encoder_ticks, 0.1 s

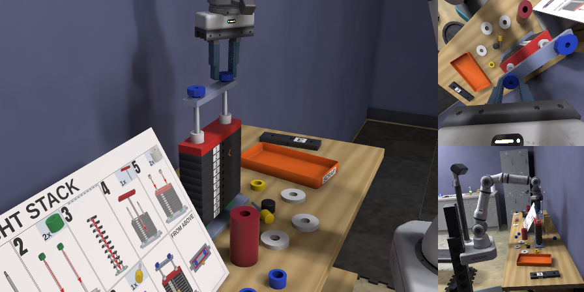R joints 17 12 89 -1 77 30, 537 -149 1135, 3 -2 -100, 73 68 1, 31. Torso joints 439. Camera 347 801 1378, 19 -90 -39, -98 -21 0
2240,2180,3065,2039,2924,2392,31,439

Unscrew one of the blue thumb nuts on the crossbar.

2239,2172,3074,2045,2942,2044,0,439
